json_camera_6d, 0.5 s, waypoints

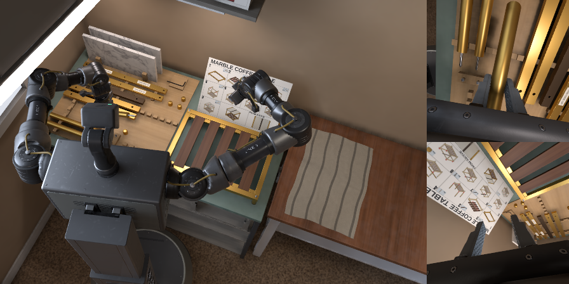R 99 -200 1791, -20 2 98, -71 69 -15, 46. L -512 -142 2004, -13 46 88, 35 -81 47, 25. Base. Camera 1849, 5 -49 -87
{"right": {"position": [0.099, -0.200, 1.791], "rotation": [0.678, 0.725, 0.120, -0.709, 0.688, -0.155], "gripper": 0.046}, "left": {"position": [-0.512, -0.142, 2.004], "rotation": [-0.929, -0.365, 0.057, 0.347, -0.810, 0.472], "gripper": 0.025}, "base": [0.000, 0.000, 0.000]}

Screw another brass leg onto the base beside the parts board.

{"right": {"position": [-0.015, -0.181, 1.793], "rotation": [0.907, 0.048, 0.419, -0.055, 0.998, 0.005], "gripper": 0.046}, "left": {"position": [-0.384, -0.128, 1.953], "rotation": [-0.924, -0.211, 0.318, 0.349, -0.808, 0.475], "gripper": 0.000}, "base": [0.000, 0.000, 0.000]}
